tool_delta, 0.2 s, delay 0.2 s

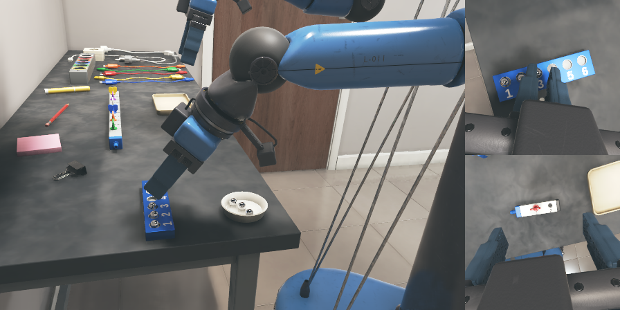R -91 135 832, -27 96 -4, -17 0 99, 94. L -88 257 470, -57 82 11, 18 0 98, 15. Camera 1049, 2 40 91, 100 -6 0

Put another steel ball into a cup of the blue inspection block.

R500500499 L442528450492499508500
